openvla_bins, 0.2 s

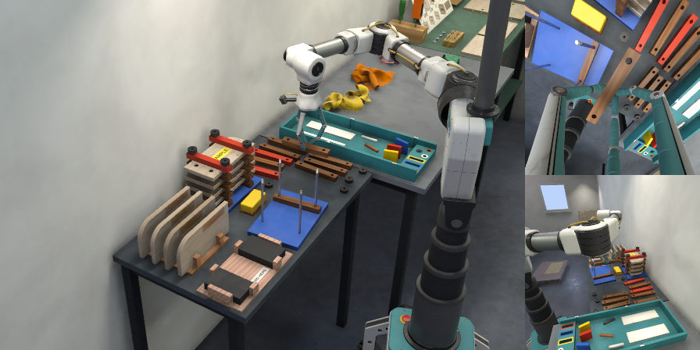R 148 -102 2306, 0 82 57, 49 -50 72, 17, tips 0 -22 199, 6 9 196, -6 9 196. Base. Camera 1437, 0 -82 -57

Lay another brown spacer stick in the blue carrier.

114 141 96 128 126 127 3 128 128 128 128 128 128 128 128 128 128 128 128
